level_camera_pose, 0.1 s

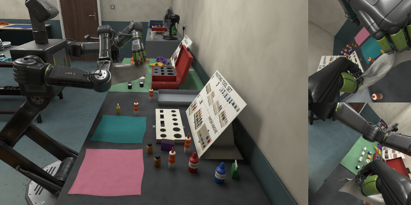R -252 366 1264, 6 100 0, 0 0 100, 0, tips 16 46 121, 21 60 125, 5 56 124, -12 53 121, -28 57 109. L -91 365 1277, 16 99 0, 0 0 100, 0, tips 16 -46 122, 21 -61 125, 4 -60 125, -12 -56 122, -28 -57 109. Base. Camera 620, 1 44 90, 100 -2 0
R437591566506600500500500600000t500500500i500500500m500500500r500500500l500500500 L477591569516599500500500600000t500500500i500500500m500500500r500500500l500500500 B500500500

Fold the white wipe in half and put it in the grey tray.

Rt501506498i499492497m500499500 Lt500493497i500508497m500505498
